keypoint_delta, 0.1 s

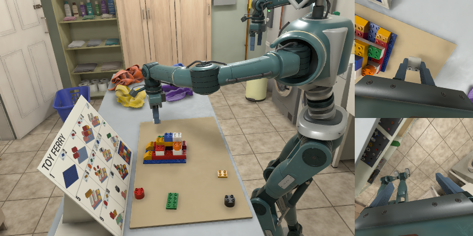R 404 395 1536, 0 100 0, 52 0 85, 110. L -119 552 1046, -1 100 1, -19 -1 98, 31. Base. Camera 644, -3 47 88, 100 5 0

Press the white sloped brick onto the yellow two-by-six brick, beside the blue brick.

R500500500500499500500499500 L506484452507500488497500507 B500500500
